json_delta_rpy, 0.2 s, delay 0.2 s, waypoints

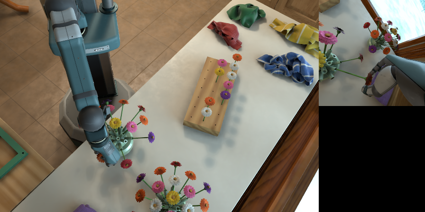R 678 85 212, -17 -40 -90, 70 60 -40, 24, tips 15 18 124, 15 71 125, 6 45 67. Base. Camera 1047 192 1177, -49 11 -87, 18 98 3

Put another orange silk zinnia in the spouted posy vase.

{"arm": {"position": {"x": 3.5, "y": -5.1, "z": -2.1}, "rotation": {"roll": 0.0, "pitch": -0.1, "yaw": 0.0}, "grip": 0.10, "thumb": {"thumb_x": 0.1, "thumb_y": 4.7, "thumb_z": -0.6}, "index": {"index_x": 0.6, "index_y": -5.0, "index_z": -0.8}, "middle": {"middle_x": 0.0, "middle_y": 0.0, "middle_z": -0.1}}}
